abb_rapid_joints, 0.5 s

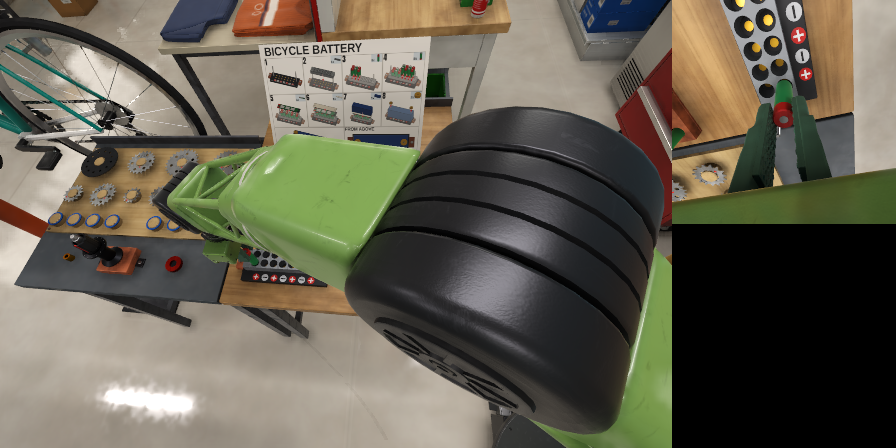R joints -14 49 76 0 54 -25, 988 234 88, 1 0 -100, -64 77 -1, 17. Torso joints 560. Camera 595 225 727, 41 -25 -88, -69 -71 -12
MoveAbsJ [-14.2,49.2,75.9,-0.3,54.4,-25.4], vmax, fine, tool0;
g_MoveTo 17.0;
Set_torso [560.1];

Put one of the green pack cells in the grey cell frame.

MoveAbsJ [-14.2,49.8,76.4,-0.3,53.4,-25.4], vmax, fine, tool0;
g_MoveTo 9.7;
